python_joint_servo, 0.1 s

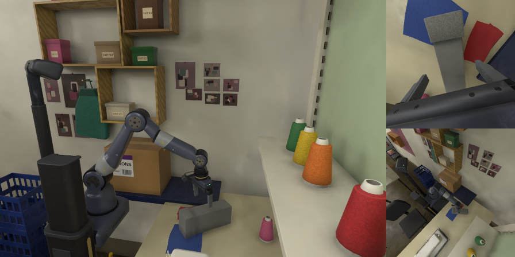R joints 83 42 75 3 60 142, 136 -514 171, 5 -5 -100, 72 70 0, 110. Torso joints 527. Camera -844 -664 807, 95 19 -26, 20 -98 0
arm.servo_j([1.442, 0.729, 1.313, 0.047, 1.041, 2.474])
arm.gripper.move(0.110)
torso.move(0.527)

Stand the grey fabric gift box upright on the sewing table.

arm.servo_j([1.446, 0.785, 1.376, 0.069, 0.885, 2.557])
